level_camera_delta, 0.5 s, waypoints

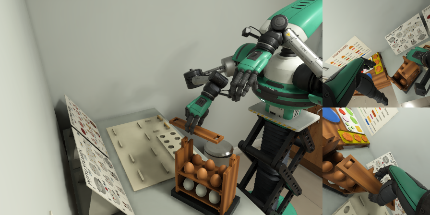R 116 528 859, -21 97 11, -67 -6 -74, 44, tips 16 17 124, 23 76 125, 7 76 125, -10 43 56, -22 42 51. L 261 318 740, 0 100 0, 84 0 54, 96, tips 15 12 123, 21 -106 124, 4 -106 125, -13 -107 122, -28 -104 102. Base. Camera 829, -2 44 90, 100 4 0

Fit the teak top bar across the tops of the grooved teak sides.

R532484407500492500485t502532492i499484497m500485496r500499500l501500500 L500500500 B500500500
